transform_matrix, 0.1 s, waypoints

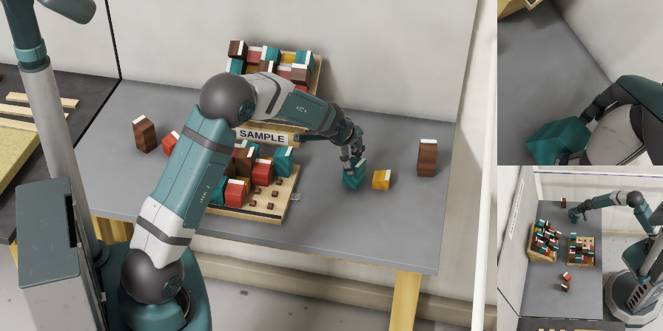R 582 336 75, 17 -16 -97, 64 77 -2, 23, tips 16 19 124, 15 71 125, 6 44 65. Base. Camera 52 -913 1270, 16 73 -66, 97 -25 -4
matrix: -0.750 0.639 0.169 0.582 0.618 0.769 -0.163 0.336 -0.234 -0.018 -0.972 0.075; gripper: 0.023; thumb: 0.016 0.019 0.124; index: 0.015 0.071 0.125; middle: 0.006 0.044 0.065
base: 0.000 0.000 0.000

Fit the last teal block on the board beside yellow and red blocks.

matrix: -0.375 0.890 -0.258 0.532 0.923 0.383 -0.021 0.338 0.080 -0.246 -0.966 0.105; gripper: 0.009; thumb: 0.016 0.031 0.122; index: 0.016 0.060 0.123; middle: 0.006 0.045 0.064
base: 0.000 0.000 0.001
